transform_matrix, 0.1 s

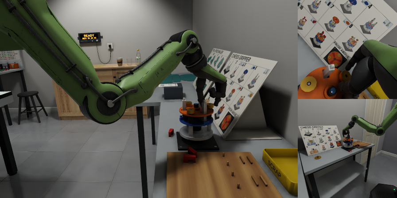R 599 -253 138, 0 2 -100, 94 -34 -1, 18, tips 15 24 125, 15 70 126, 6 43 74, -10 40 66. Base. Camera 55 -676 352, 56 78 -27, 81 -59 -5
matrix: 0.338 0.941 -0.001 0.599 0.941 -0.338 0.017 -0.253 0.016 -0.007 -1.000 0.138; gripper: 0.018; thumb: 0.015 0.024 0.125; index: 0.015 0.070 0.126; middle: 0.006 0.043 0.074; ring: -0.010 0.040 0.066
base: 0.000 0.000 0.000

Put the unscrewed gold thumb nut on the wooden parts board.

matrix: 0.337 0.941 0.000 0.600 0.941 -0.337 0.018 -0.253 0.017 -0.006 -1.000 0.136; thumb: 0.015 0.023 0.125
